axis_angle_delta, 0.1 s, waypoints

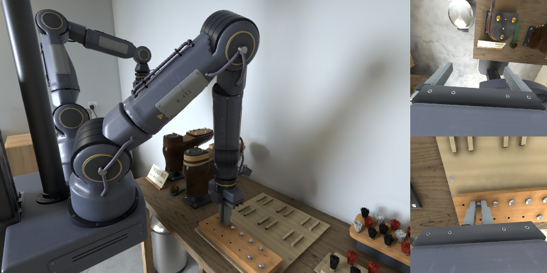R 375 -253 38, 0 0 -100, -1 -100 0, 11. L 363 257 341, 0 0 -100, 0 -100 0, 110. Base. Camera -43 -671 473, 61 75 -27, 78 -63 0

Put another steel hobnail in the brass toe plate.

right position: 0.1 0.0 2.8; rotation: -0.60 -0.47 0.65 0.4; gripper: 0.0
left position: 0.0 0.1 0.0; rotation: -0.05 -1.00 -0.07 0.1
base: 0.0 0.0 0.0
